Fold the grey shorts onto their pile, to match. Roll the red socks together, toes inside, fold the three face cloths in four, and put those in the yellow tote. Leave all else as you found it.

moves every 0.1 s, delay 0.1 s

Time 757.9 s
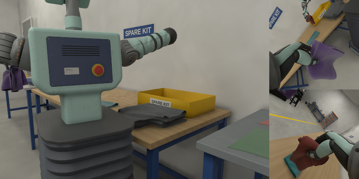C509 R456520575481598509411479540015t514522605i518550605m503550605e545465526 L328512517500600500422500437007t511465604i519444605m502448611e310473434

B488488515
B493492509
hold
R499499499500499500500
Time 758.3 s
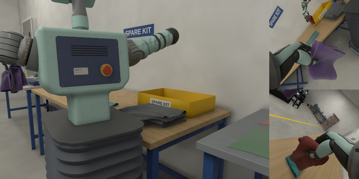C509 R457519573480598508409479537015t514522605i518550605m503550605e549465528 L331512511500600500425500434007t511465604i519444605m502448611e319473426

hold
Lt506467481
hold
hold
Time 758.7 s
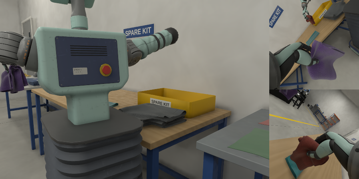C509 R456520573481598508409479536015t514522605i518550605m503549605e549465528 L331512511500600500425500434007t511465604i519444605m502448611e319473426

hold
hold
hold
hold
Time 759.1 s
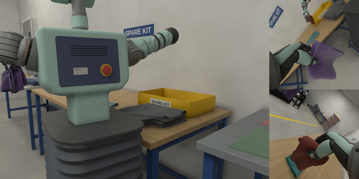C509 R456520573480598508409479536015t514522605i518550605m503549605e549465528 L331512511500600500425500434007t511465604i519444605m502448611e319473426

hold
hold
hold
hold
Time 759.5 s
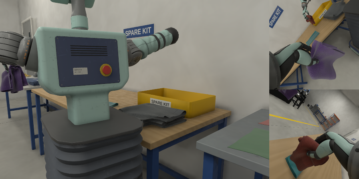C509 R456520573480598508409479536015t514522605i518550605m503549605e549465528 L331512511500600500425500434007t511465604i519444605m502448611e319473426

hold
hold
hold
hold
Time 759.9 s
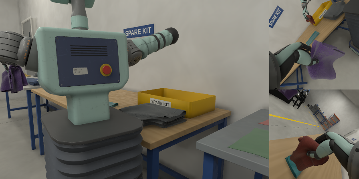C509 R456520573480598508409479536015t514522605i518550605m503549605e549465528 L331512511500600500425500434007t511465604i519444605m502448611e319473426

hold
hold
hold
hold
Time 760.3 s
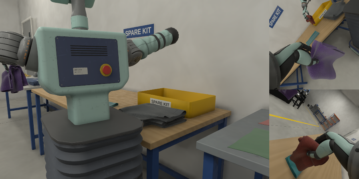C509 R456520573480598508409479536015t514522605i518550605m503549605e549465528 L331512511500600500425500434007t511465604i519444605m502448611e319473426

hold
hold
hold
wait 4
Re500503502
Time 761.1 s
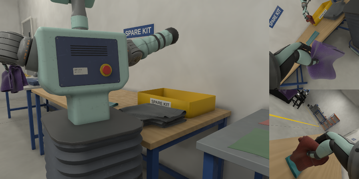C509 R456520573480598508409479536015t514522605i518550605m503549605e549465528 L331512511500600500425500434007t511465604i519444605m502448611e319473426

Re500506502
Re502510502
Re503514502
R503499498e505521502
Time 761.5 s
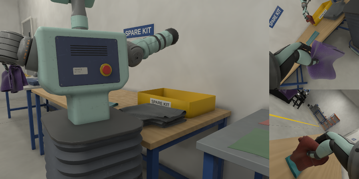C509 R456520573481598508409479536015t514522605i518550605m503549605e549466528 L331512511500600500424500434007t511465604i519444605m502448611e319473426

R509499497500501500500e512529497
R519498496500502501500
R529497494501504501500
R536497494501505500500
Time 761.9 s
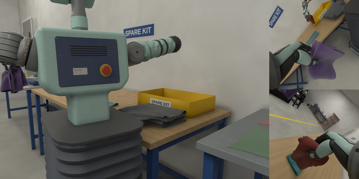C509 R460520573480598508410479538015t514522605i518550605m503550605e554479527 L331512511500600500425500434007t511465604i519444605m502448611e319473426

R537498494500505500500
R536498495500505500500
R535498496500505500500
R535498496500505499500
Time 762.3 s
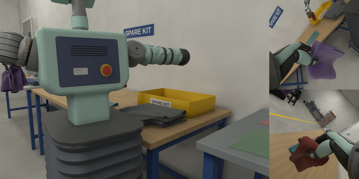C509 R476519571480597510414478545015t514522605i518550605m503550605e563495515 L331512511500600500425500434007t511465604i519444605m502448611e319473426

R535498496500505499500
R535498497500504500500
R535498498500504500500
R534499499500505500500
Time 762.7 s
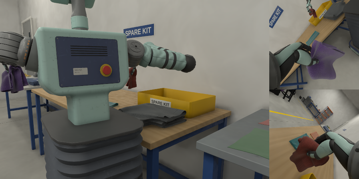C509 R492519570481597512417478552015t513522605i518550605m503550605e567503503 L331512511500600500424500434007t511465604i519444605m502448611e319473426

R534499500501504500500
R536499501502503499500
R538499502502503499500
R540499503501503499500
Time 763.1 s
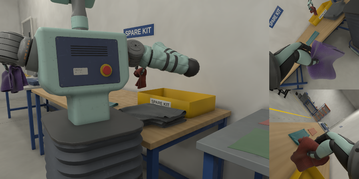C509 R508520571482597515421477557015t513522604i518550605m503550605e569508494 L331512511500600500424500434007t511465604i519444605m502448611e319473426

R542499504501503499500
R543500504502503499500
R543500505502503499500
R543500506502503499500
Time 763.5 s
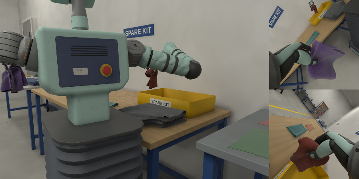C509 R527520573483597517424476560015t513522604i518550605m503550605e569510488 L331512511500600500424500434007t511465604i519444605m502448611e319473426

R543501506502503499500
R542501506502503498500
R539501506502504498500
R537501506502504499500
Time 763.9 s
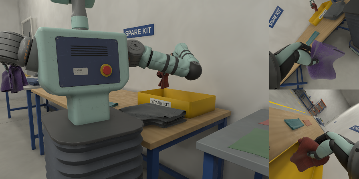C509 R546521576486597521426476563015t512522604i518550605m503550605e569510487 L331512511500600500424500434007t511465604i519444605m502448611e319473426

R534502506502503499500
R531502506502503498500
R527502505502503498500
R522502504502503499500
